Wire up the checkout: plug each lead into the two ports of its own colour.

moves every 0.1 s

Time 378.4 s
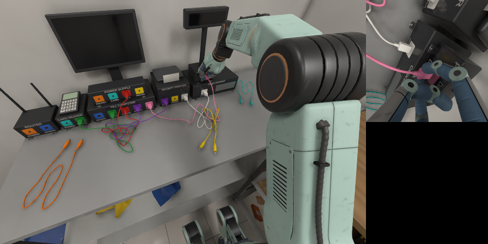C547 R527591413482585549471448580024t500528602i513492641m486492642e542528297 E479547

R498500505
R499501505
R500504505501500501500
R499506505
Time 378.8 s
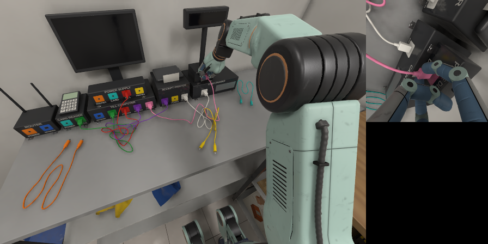C547 R528591414482585549471448580024t500528602i513492641m486492642e542528297 E479547

R497506505501500500500
R496503505501500500500
R496500505
R497498505501500501500
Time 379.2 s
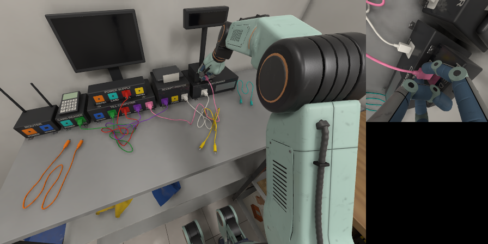C547 R527591414482585549471447580024t500528602i513492641m486492641e542528297 E479547

R498497506
R499501506502500500500
R500504505
R498504504
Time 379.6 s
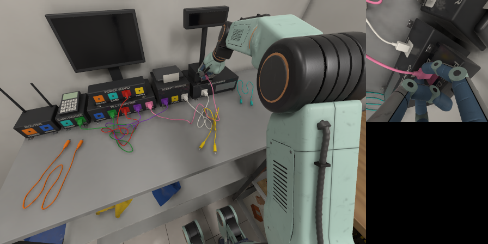C547 R527591414481584551471446579024t500528602i513492641m486493642e542527297 E479547

hold
hold
R498501504
hold
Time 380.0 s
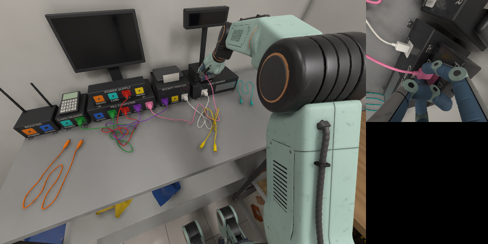C547 R527591414481584551471446579024t500528603i513492641m486493642e542527297 E479547

hold
R499501502
R500501500
R500501499
R501501498
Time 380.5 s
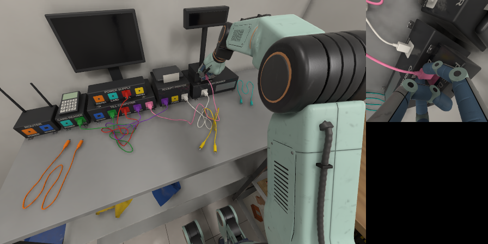C547 R527591414481584551471446579023t500528602i513493642m485494643e542527296 E479547

R501501497
R501500497
hold
R500500499
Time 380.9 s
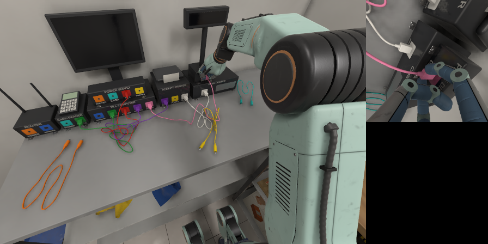C547 R528591412481584551471445579021t500528603i513497644m485498644e542526294 E479547

hold
hold
Ri496503497m504502498
Ri512507498m488507498
Ri512507498
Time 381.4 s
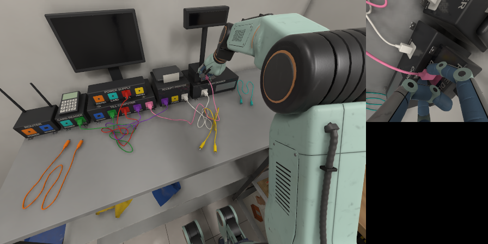C547 R528591412481584551471445579027t500528602i517501642m481502643e542526294 E479547

Ri512506497m488507497
Ri510508501m493507501
Ri502507504m501506504
Ri497506505m504505504
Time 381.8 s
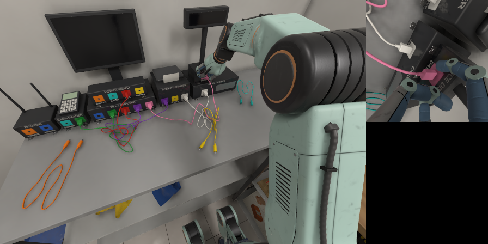C547 R528591412481584551471445579041t500528602i527510644m473510645e542526294 E479547

Rm506503503
Ri496501502
Ri497500501
hold
hold
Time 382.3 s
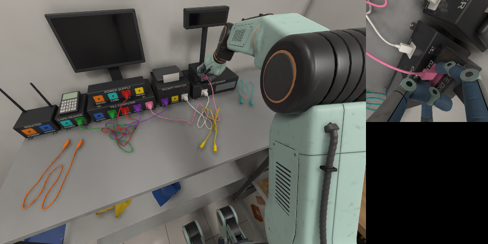C547 R528591412481584551471445579036t500528602i522512647m478512646e542526294 E479547

R502495496500499500500
R503490491499497500500
R506488479498490500500
R508489469497482499500
